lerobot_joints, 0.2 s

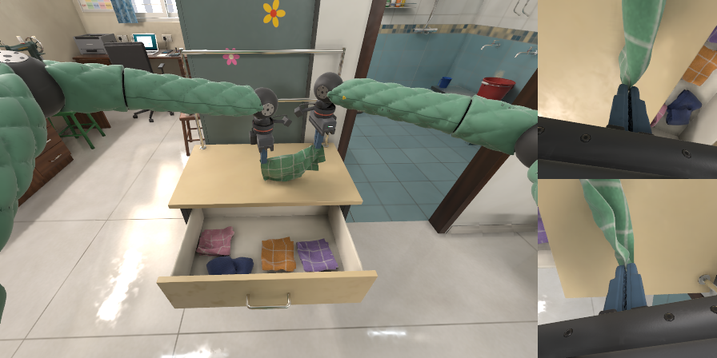R joints 91 40 -90 94 -93 88 128, 859 -181 943, 7 1 -100, 96 27 7, 2. L joints 103 27 -108 99 95 -76 -9, 799 19 917, 7 1 -100, -98 -19 -7, 2. Torso joints 592. Base. Head 0 39. Camera 151 -1 1362, 77 0 -64, 0 -100 0
{"right_j1.pos": 91.1, "right_j2.pos": 40.1, "right_j3.pos": -89.6, "right_j4.pos": 94.1, "right_j5.pos": -92.9, "right_j6.pos": 87.9, "right_j7.pos": 128.4, "right_grip.pos": 2, "left_j1.pos": 102.8, "left_j2.pos": 27.2, "left_j3.pos": -107.7, "left_j4.pos": 98.5, "left_j5.pos": 94.9, "left_j6.pos": -75.5, "left_j7.pos": -9.5, "left_grip.pos": 2, "t1.pos": 592.4, "forward.pos": 0.0, "left.pos": 0.0, "turn_left.pos": 0.0, "pan.pos": 0.1, "tilt.pos": 39.0}

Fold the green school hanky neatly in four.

{"right_j1.pos": 92.2, "right_j2.pos": 40.0, "right_j3.pos": -90.4, "right_j4.pos": 94.0, "right_j5.pos": -93.2, "right_j6.pos": 86.9, "right_j7.pos": 131.2, "right_grip.pos": 0, "left_j1.pos": 104.2, "left_j2.pos": 28.0, "left_j3.pos": -108.1, "left_j4.pos": 98.0, "left_j5.pos": 94.4, "left_j6.pos": -74.9, "left_j7.pos": -12.2, "left_grip.pos": 0, "t1.pos": 590.5, "forward.pos": 0.0, "left.pos": 0.0, "turn_left.pos": 0.0, "pan.pos": 0.1, "tilt.pos": 39.0}
